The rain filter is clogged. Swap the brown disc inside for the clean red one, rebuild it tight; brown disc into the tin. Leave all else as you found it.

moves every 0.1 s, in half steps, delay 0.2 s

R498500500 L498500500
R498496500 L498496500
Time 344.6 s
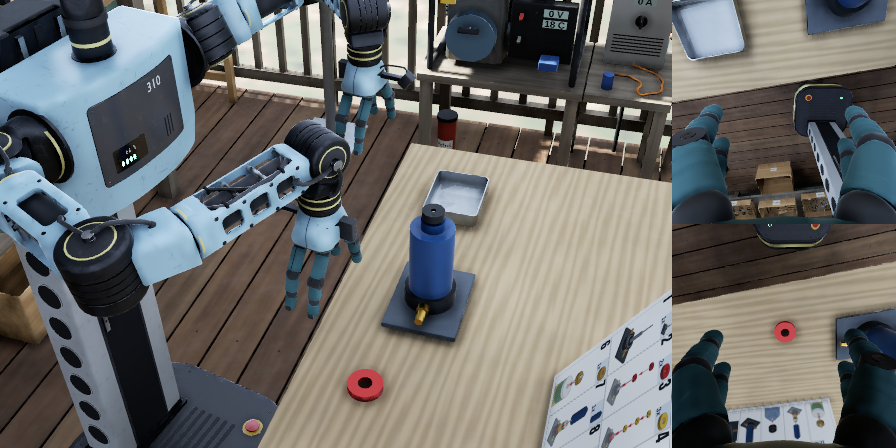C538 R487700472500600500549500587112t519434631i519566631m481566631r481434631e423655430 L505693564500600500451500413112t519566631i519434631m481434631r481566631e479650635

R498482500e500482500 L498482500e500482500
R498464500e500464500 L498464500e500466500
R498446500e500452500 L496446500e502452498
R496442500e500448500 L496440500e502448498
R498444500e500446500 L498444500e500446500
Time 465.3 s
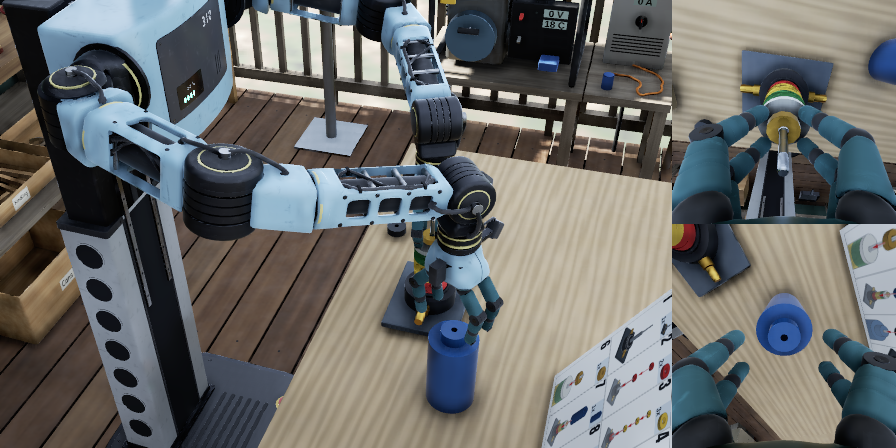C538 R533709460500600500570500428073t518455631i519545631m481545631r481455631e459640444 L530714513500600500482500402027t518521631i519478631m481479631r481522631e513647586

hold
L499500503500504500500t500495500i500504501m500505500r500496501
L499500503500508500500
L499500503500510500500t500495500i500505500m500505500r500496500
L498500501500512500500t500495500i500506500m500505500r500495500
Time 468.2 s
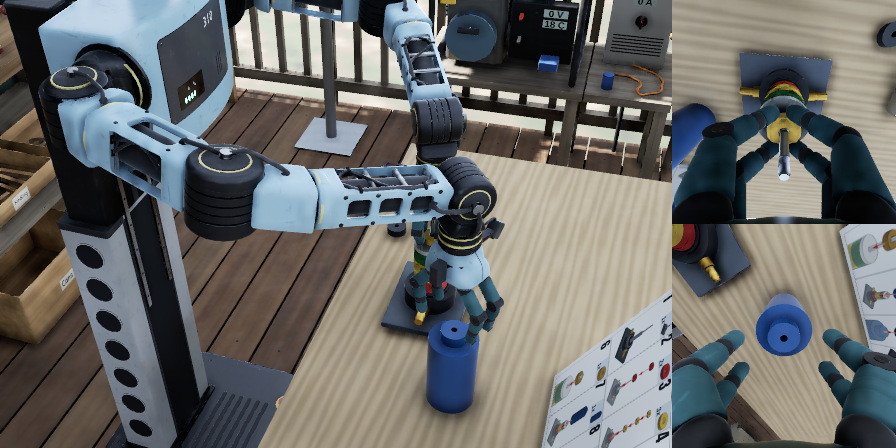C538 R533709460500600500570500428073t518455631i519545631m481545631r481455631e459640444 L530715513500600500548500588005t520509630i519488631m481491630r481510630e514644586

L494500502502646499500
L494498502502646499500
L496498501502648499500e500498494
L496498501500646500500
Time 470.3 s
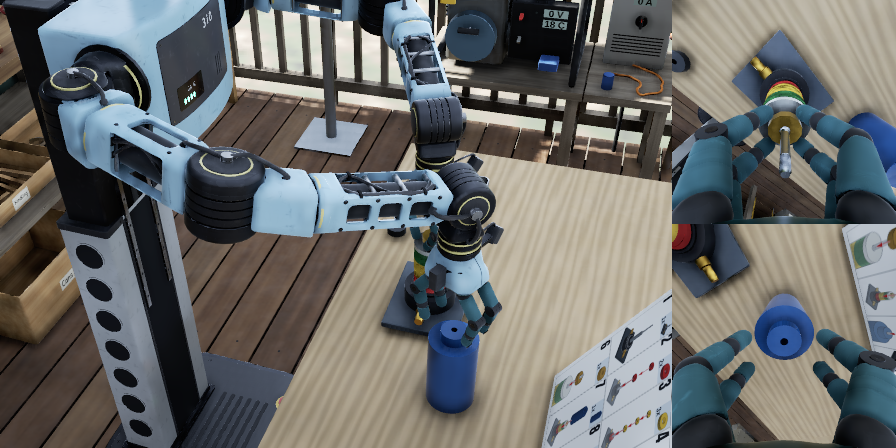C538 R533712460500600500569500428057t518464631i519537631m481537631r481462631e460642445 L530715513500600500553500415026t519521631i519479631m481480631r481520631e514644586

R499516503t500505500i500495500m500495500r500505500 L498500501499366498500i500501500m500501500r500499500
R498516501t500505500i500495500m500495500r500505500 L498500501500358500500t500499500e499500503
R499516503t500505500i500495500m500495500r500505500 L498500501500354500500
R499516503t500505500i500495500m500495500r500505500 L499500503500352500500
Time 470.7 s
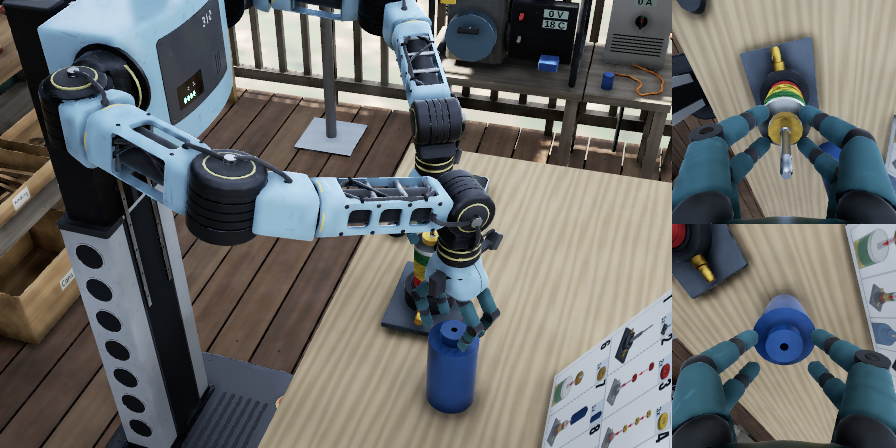C538 R533715460500600500570500428046t518470631i519532631m481532631r481468631e460643445 L530715513501600500594500466027t519521631i519478631m481478631r481522631e514644586

R499514503t500505500i500495500m500495500r500505500 L498500501500352500500e499502503
R498512501t500505500i500494500m500495500r500505500 L499500503498352501500
R498508501t500505500i500494500m500495500r500505500 L498500501500352500500
Rt500505500i500494500m500495500r500505500 L498500501500352500500e499500498
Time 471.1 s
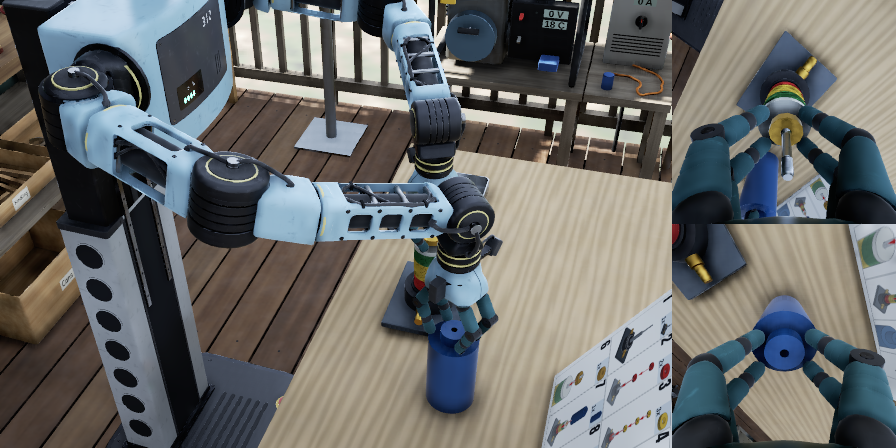C538 R533717460500600500570500428034t518476631i519526631m481526631r481473631e460644446 L530715513500600500586500551027t518521631i519479631m481479631r481521631e514644586

Rt500505500i500494500m500495500r500505500 L498500501500352500500
Rt500499500i500494500m500495500r500505500 L498500501500352500500
Rt500498500i500500499m500495500r500505500 L499500503500352500500e500502500
Rm500495500r500505500 L499500503497352499500
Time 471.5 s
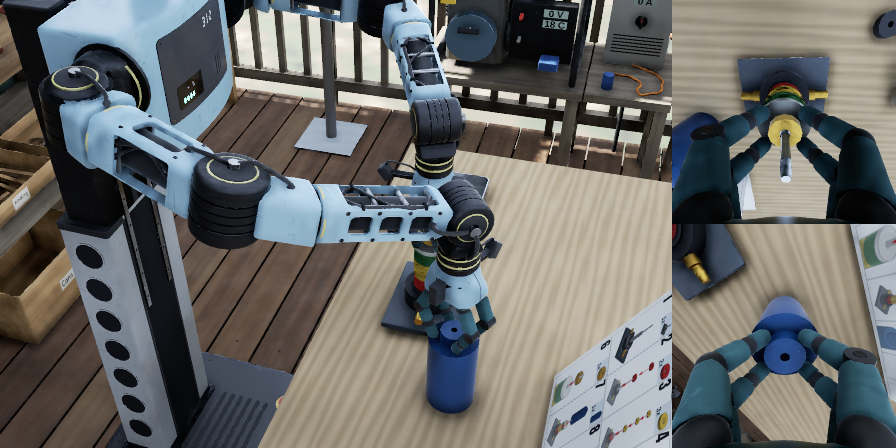C538 R533718460500600500570500428023t518481631i519520632m481521631r481479631e460644446 L530715513500600500515500599027t518521631i519479631m481479631r481521631e514644586

R498500501t500501500i500498500m500499500r500501500 L498500501497352499500
Rt500506499i500490498m500493498r500507498 L498500501497352499500e501500502
Rt500509497i500485495m500488495r500512495 L498500501500352500500
Rt500509497i500485495m500487495r500514495 L498500501500354500500
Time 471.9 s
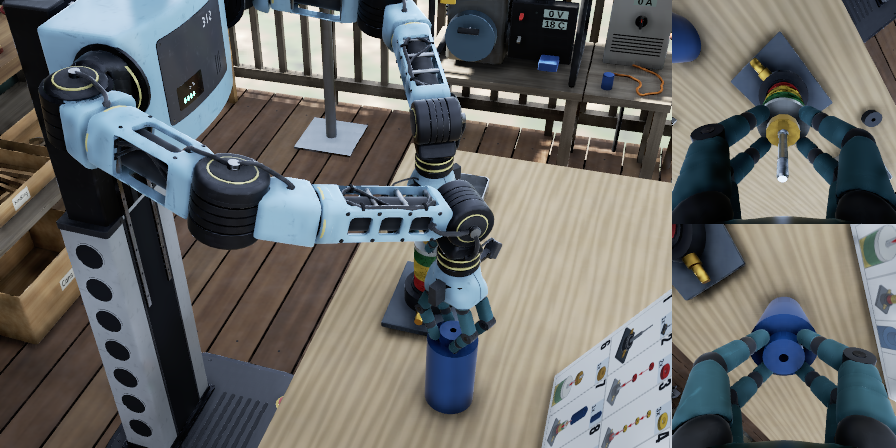C538 R533718460500600500570500428023t518479631i519519631m481518631r481481631e460644446 L530715513500600500433500574027t518521631i519479631m481479631r481521631e514645586

Rr500513495 L498500501500352500500
L498500501500352500500e499504498
L499500503500352500500
L498500501499354498500
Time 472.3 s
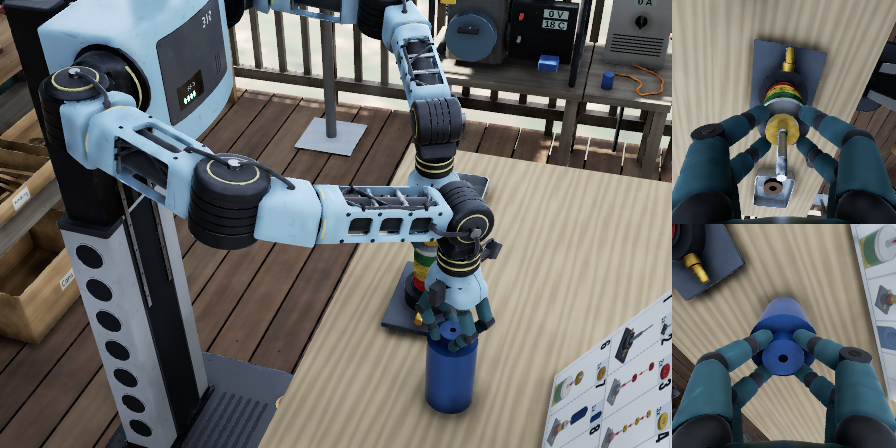C538 R533718460500600500570500428018t519482630i519516631m481516630r481483631e460645446 L530715513500600500400500495027t518521631i519479631m481479631r481521631e513646586

L499500503499356498500e500502500
L498500501499362498500
L499500503500386500500
L496500501500416500500
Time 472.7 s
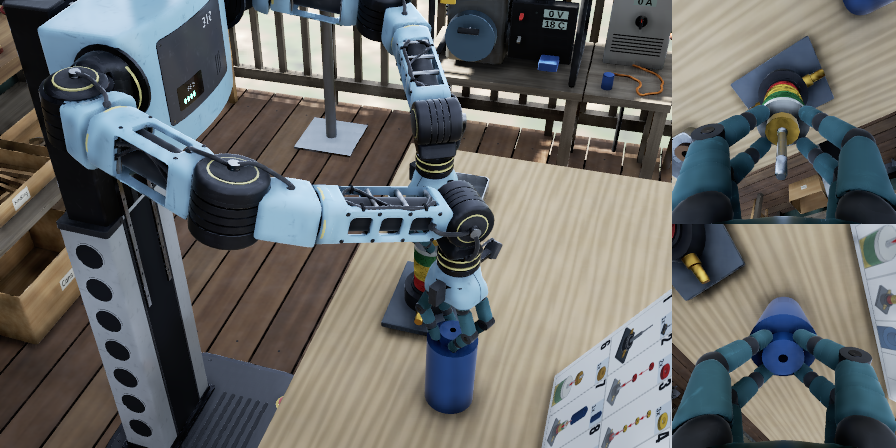C538 R533718460500600500570500428018t519482630i519516631m481516630r481483631e460644446 L530715513500600500439500421027t518521631i519479631m481479631r481521631e513646586

L496500501500452500500
hold
L498500501
hold
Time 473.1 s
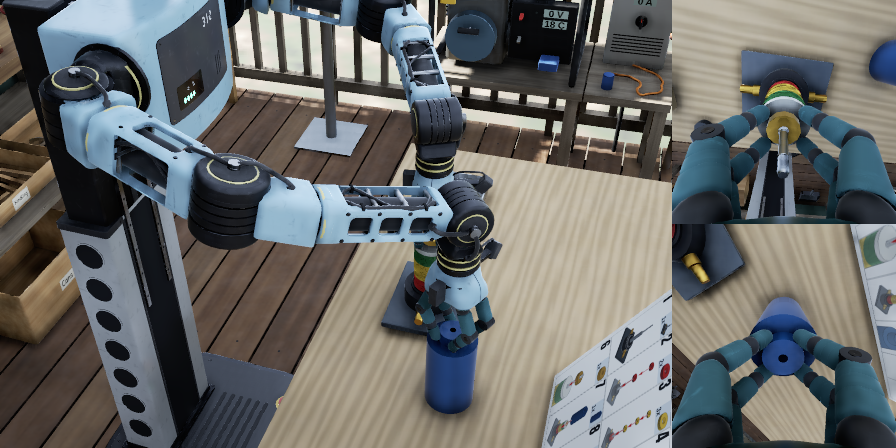C538 R533718460500600500570500428018t519482630i519516631m481516630r481483631e460644446 L530715513500600500482500402027t518521631i519479631m481479631r481521631e513647586

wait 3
R499498503
hold
hold
L498502501500504500500t500495500i500505500m500505500r500495500
L498502501500508500500
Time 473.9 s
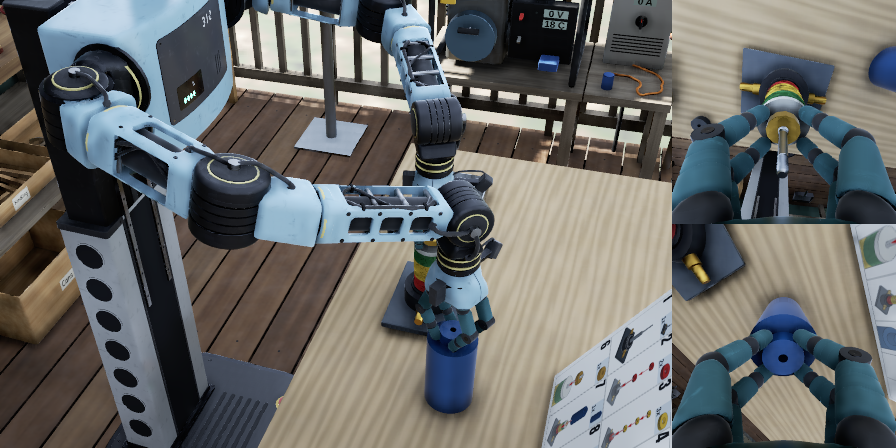C538 R533718460500600500570500428018t519482630i519516631m481516630r481483631e460644446 L530715513500600500483500401027t518521631i519479631m481479631r481521631e513647586

L498502501500510500500t500495500i500505500r500495500
L499502503499510498500t500495500i500505500m500505500r500495500
L499502503500510500500t500495500i500501500r500495500
L499502503500510500500t501500500m500505500r500495500
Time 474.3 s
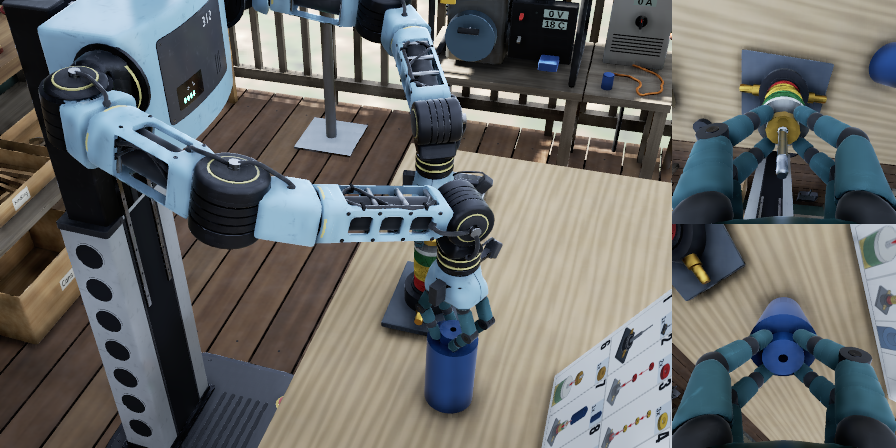C538 R533718460500600500570500428018t519482630i519516631m481516630r481483631e460644446 L530715513500600500478500402017t518516631i519483631m481484631r481516631e513647586

L498502501500510500500t500501500m500499500r500495500
L498502501500512500500m500499500r500495500
L498502501500528500500t500493498i500509497m500508497r500493497
L499502503500548500500t500488496i500518493m500517493r500485493e501494497
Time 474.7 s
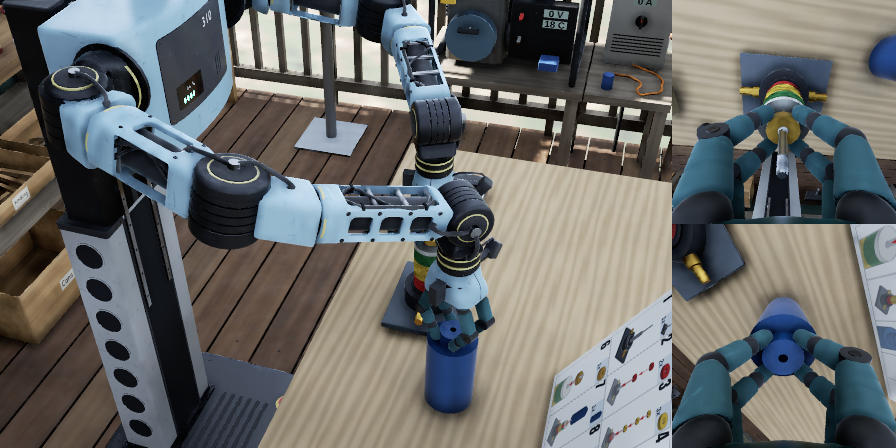C538 R533718460500600500570500428018t519482630i519516631m481516630r481483631e460644446 L530715513500600500473500404017t519515631i519483631m481485631r481512631e513647586

L499502503500580500500t500484493i500524489m500523489r500479488
L498500501500606500500i500523489m500520490r500482490
L498500501500624500500e501494497
L500500500500632500500m500513493r500486493
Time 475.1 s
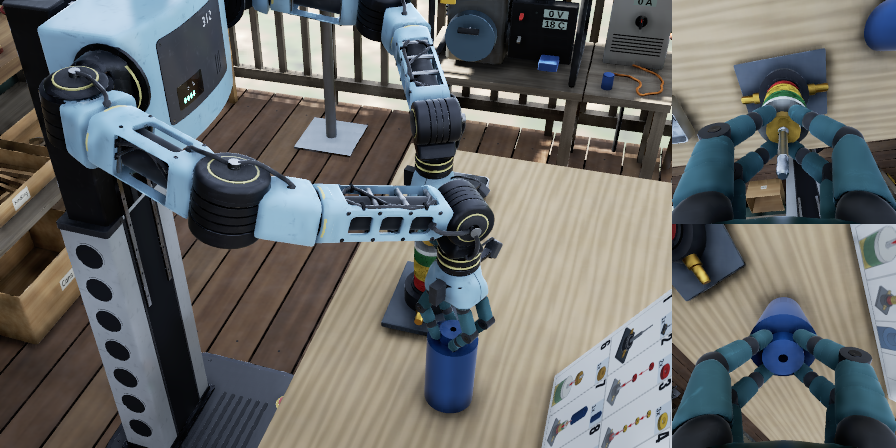C538 R533718461500600500570500428018t519482630i519516631m481516630r481483631e460645446 L530715513500600500444500417011t520512630i519485631m481491629r481506629e513646586

L499500498500634500500
L499500498501634502500
L497500497501634502500e500492494
L497500497501632502500
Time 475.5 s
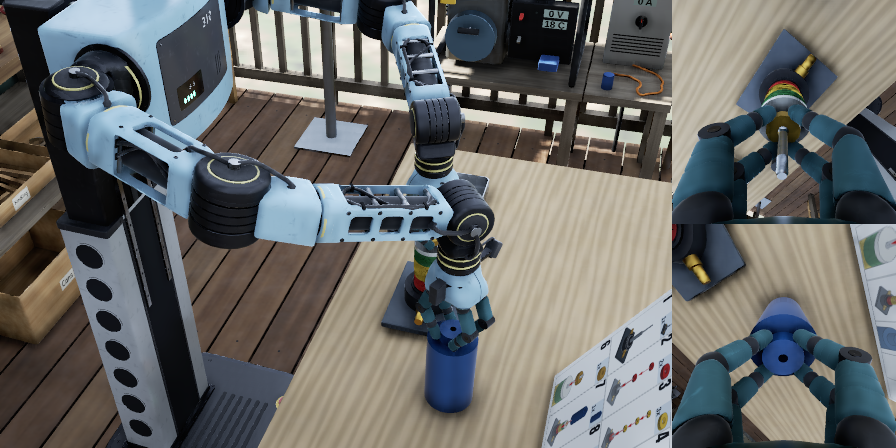C538 R533718461500600500570500428018t519482630i519516631m481516630r481483631e460645446 L530715513501600500401501490010t520511630i519485631m481493629r481506629e514646586

L497500497500626500500
L495500498500618500500
Ri501486494m501490496 L494500496500602500500
L494500496502586499500
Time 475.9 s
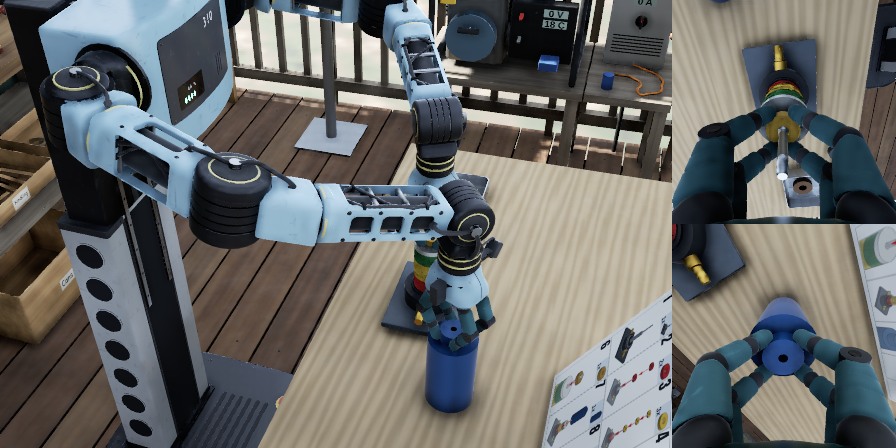C538 R534718461500600500570500428018t519482630i519516631m481516630r481483631e460645446 L530715513500600500420501560010t520511630i519485631m481493629r481506629e514645587

L492500496502576499500e499496492
L492500496502572499500i501523489m501512494
L492500496503572501500
L493500498503572501500
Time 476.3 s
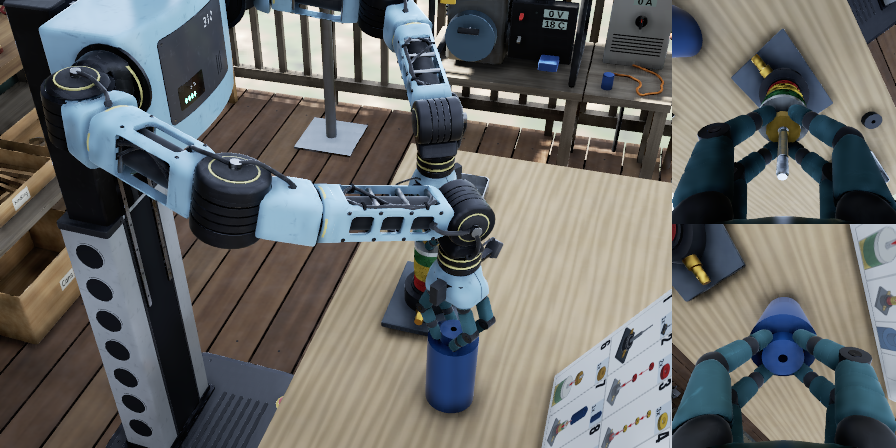C538 R534718461500600500570500428018t519482630i519516630m481516630r481483631e460645446 L531715513501600500452501588010t520511630i519485631m481493629r481506629e514645586

L491500499500572500500t498487494i501523489m501511495r501486493
L491500499500568500500
L491500499500556500500e500496494
L491500499502542499500
